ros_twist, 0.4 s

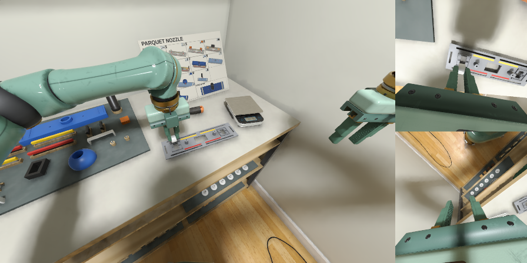R 452 -360 154, -1 -1 -100, 0 100 -1, 40. L 509 94 81, -1 0 -100, 44 -90 0, 15. Base. Head 2 47. Camera 225 2 405, 69 3 -73, 4 -100 0

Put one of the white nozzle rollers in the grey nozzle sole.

right_twist: {linear: {x: 0.000, y: 0.000, z: 0.000}, angular: {x: 0.00, y: 0.00, z: 0.00}}
right_gripper: {position: 0.040}
left_twist: {linear: {x: 0.004, y: -0.010, z: -0.028}, angular: {x: 0.01, y: 0.00, z: -0.06}}
left_gripper: {position: 0.008}
cmd_vel: {linear: {x: 0.000, y: 0.000}, angular: {z: 0.000}}
head: {pan: 0.00, tilt: 0.00}
